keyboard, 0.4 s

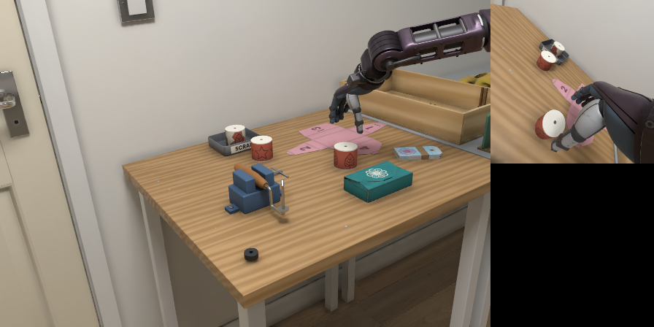R 209 368 998, 0 100 0, -49 0 87, 76, tips 13 -5 104, 18 83 105, 3 84 105, -11 84 102, -23 84 88. Base. Camera 476, -3 41 91, 100 7 0

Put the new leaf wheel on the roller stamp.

> a1 f55 w1 x16 thumb 0 10 0 index 0 -8 0 middle 0 -9 0 ring 0 -7 0 little 0 -7 4
